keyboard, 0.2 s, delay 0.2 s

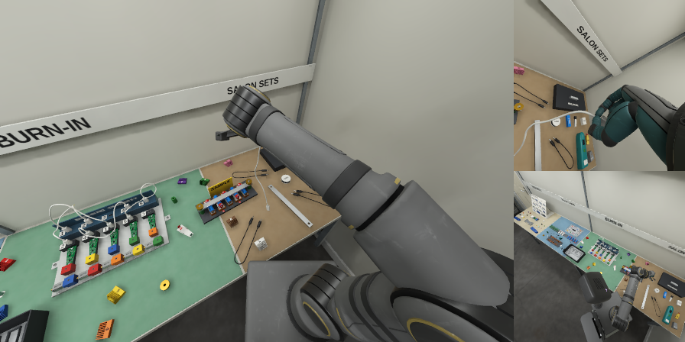R 35 301 383, 21 96 16, 21 -21 96, 0, tips 15 31 90, 16 44 91, 5 38 53. Base. Head 0 48. Camera 699, 0 74 67, 100 0 0

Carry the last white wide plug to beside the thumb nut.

> a1 B -16 44 4.7
